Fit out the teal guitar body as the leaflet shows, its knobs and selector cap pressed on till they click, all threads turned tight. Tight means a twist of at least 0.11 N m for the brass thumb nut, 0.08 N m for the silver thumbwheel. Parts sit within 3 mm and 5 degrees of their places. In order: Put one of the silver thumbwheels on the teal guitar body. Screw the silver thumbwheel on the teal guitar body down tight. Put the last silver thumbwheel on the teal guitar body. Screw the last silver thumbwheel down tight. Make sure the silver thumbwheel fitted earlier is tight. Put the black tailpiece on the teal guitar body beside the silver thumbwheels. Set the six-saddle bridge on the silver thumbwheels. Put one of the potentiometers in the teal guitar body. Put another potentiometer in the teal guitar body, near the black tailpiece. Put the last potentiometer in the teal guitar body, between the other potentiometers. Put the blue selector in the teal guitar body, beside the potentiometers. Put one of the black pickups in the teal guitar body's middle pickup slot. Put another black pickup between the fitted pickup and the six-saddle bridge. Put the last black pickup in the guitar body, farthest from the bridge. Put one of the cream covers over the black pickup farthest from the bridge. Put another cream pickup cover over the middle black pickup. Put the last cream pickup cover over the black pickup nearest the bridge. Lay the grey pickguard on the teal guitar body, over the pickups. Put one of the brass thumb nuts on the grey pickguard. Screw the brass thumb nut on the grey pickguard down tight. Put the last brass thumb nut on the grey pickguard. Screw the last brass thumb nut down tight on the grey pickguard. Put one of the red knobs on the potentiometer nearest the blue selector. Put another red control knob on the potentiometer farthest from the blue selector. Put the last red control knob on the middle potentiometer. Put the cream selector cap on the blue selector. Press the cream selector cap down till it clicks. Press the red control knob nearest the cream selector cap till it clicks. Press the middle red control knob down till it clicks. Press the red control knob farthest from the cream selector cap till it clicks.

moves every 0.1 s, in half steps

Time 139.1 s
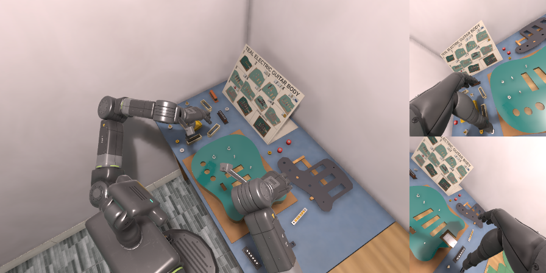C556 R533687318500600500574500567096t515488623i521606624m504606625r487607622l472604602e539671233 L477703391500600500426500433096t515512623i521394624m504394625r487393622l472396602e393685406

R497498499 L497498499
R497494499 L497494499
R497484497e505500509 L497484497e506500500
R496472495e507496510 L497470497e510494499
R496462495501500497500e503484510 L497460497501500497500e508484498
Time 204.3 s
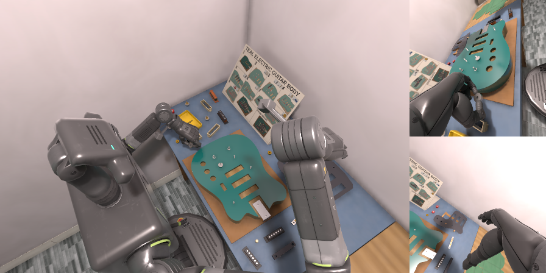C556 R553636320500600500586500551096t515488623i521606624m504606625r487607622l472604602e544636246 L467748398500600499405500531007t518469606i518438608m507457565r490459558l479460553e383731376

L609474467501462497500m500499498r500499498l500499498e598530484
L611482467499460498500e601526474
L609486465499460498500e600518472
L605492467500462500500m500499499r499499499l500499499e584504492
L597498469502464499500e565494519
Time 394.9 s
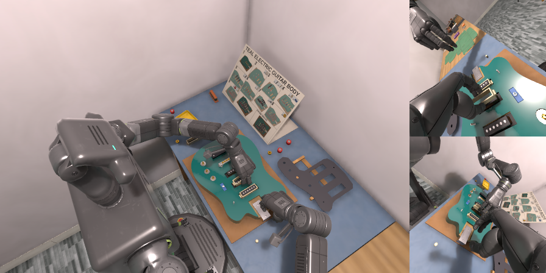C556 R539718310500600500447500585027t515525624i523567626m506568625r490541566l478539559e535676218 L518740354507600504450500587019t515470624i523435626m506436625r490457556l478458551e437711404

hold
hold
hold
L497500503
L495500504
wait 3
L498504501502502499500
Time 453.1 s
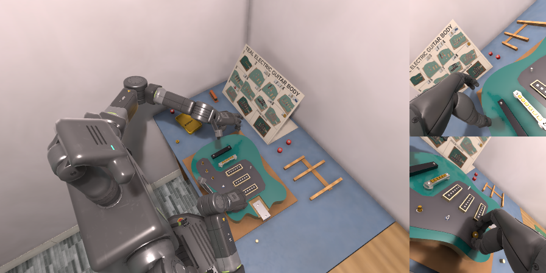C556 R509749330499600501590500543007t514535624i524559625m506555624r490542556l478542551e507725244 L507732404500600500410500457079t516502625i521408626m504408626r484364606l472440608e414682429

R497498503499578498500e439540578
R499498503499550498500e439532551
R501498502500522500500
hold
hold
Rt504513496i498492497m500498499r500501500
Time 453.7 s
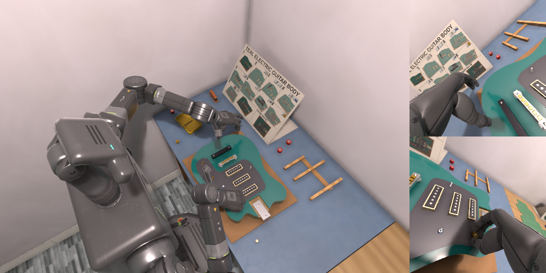C556 R509749330500600501599500513007t514535624i524559625m506555625r490542556l478542551e497732255 L507732405500600500410500457079t516502625i521408626m504408626r484364606l472440608e414682429

Rt501504499i499497499m500499500
R501498502497498499500t500499500i500501500m500501500r500499500
R499498503497496499500t500499500i500502500m500501500r500499500
R499498503500492500500t500499500i500502500m500502500
R500498500500484500500t500498500i500503500m500503500
R500498500500466500500t501495500i500505500m500508500r500500501l500499501
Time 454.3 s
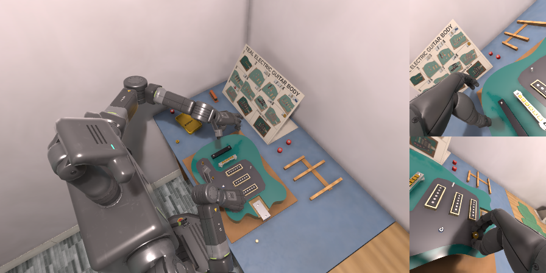C556 R509749330500600500598500519013t513532624i524562626m505557625r490542556l478542551e498731254 L507732405500600500410500457079t516502625i521408626m504408626r484364606l472440608e414682429

R500498500500446500500t501495500i500504500m501510500r500498503
R500498500500420500500t501497500i500502500m501509500r500499506l500498505
R501498497500398500500t501500500m501503501
R501498497501386502500r500500503l501498504e583424413
R501498497501384502500r500500502l501500504
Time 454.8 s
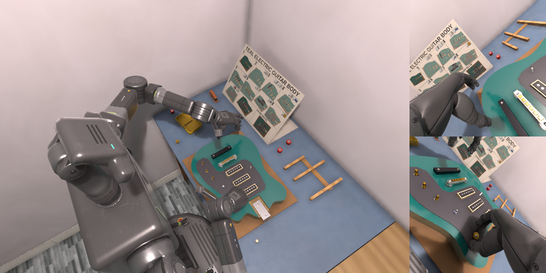C556 R509749331500600499557501582023t515528624i524565625m506566625r490541562l478539556e513720236 L507732405500600500410500457079t516502625i521408626m504408626r484364606l472440608e414682429

R501498497503388501500m500499500r500500502l501500504
R500498500503392501500
R500498500501394502500r500500502
R500498500501396502500r500500502e563430528
R500498500503398501500e563426547
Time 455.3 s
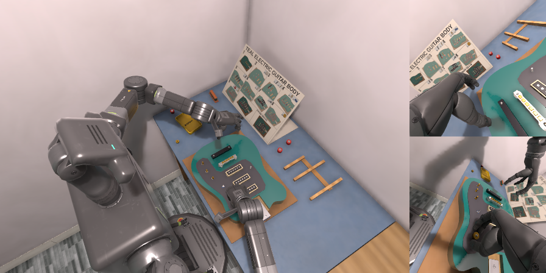C556 R509749331500600499462501593022t515529624i524565625m506566625r490540565l479539560e531700233 L508732405500600500410500457079t516502625i521408626m504408626r484364606l472440608e414682429

R502498499500400500500
R500498500500396500500
R498498501501388502500
R498498501501386502500
R497498499500384500500e507486609
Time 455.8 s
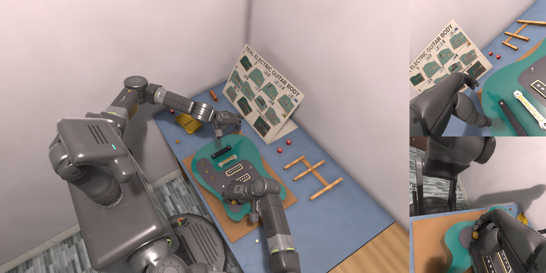C556 R510749331500600501402500520022t515529624i524565625m506566625r490540566l479539560e538693254 L508732405500600500410500457079t516502625i521408626m504408626r484364606l472440608e414682429

R497498499499382498500
R497498499499384498500
R499498496499392498500
R499498496497412499500e494470573
R499498498497440499500e500462552
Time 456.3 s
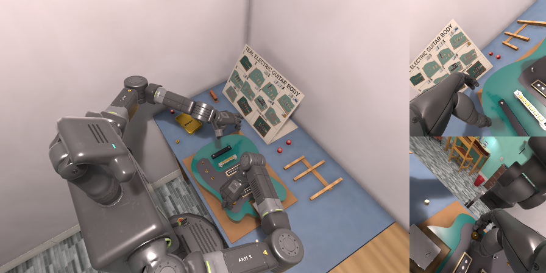C556 R509749331499600501425500434022t515529624i524565625m506566625r490540566l479539560e537688278 L508732405500600500410500457079t516502625i521408626m504408626r484364606l472440608e414682429

R501498497499470498500
hold
hold
R499498498500500500500
hold
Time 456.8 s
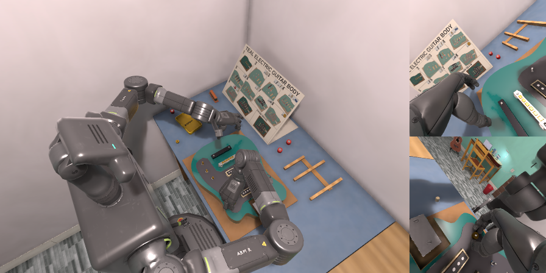C556 R509749331500600500439500421022t515529624i524565625m506566625r490540566l479539560e537685281 L508732405500600500410500457079t516502625i521408626m504408626r484364606l472440608e414682429

hold
Rt500503500i500496500m500496500
Rt500504500i500495500m500495500
R499498496502504499500t500504500i500494500m500495500
R499498496502506499500t500504500i500494500m500494500
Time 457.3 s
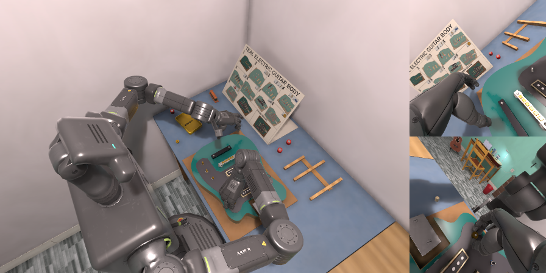C556 R509749331500600500439500421014t515532624i524561626m506561625r490540566l479539560e537685281 L508732405500600500410500457079t516502625i521408626m504408626r484364606l472440608e414682429

R499498496500510500500t500502500i500494500m500495500
R499498498500518500500t500499500i500499500m500494500
R501500497500534500500t500504499i499497499m500498499
R501500497500552500500t501511497i498494498m500497498r500500498l500500498
R501500497500576500500t502518494i498491496m499494496r500500497l500500497e512508444
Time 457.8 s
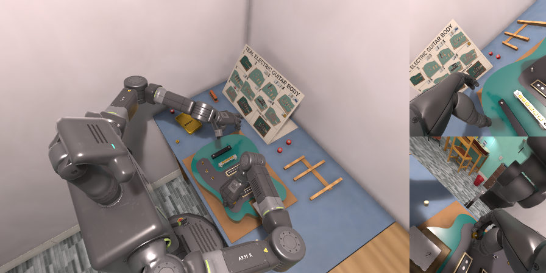C556 R509749331500600500424500435011t515532624i524559626m507557626r490540566l479539560e538687276 L507732405500600500410500457079t516502625i521408626m504408626r484364606l472440608e414682429

R499498498500596500500t502515495i498492497l501500497
R499498498502604499500t502511497i499493498m499495498r500500497l501500497
R499498498502606499500r500500497e505508402
R499498498500608500500m500496498l500500498
R499498498501608502500t503512496i498493497r500500497l500500498
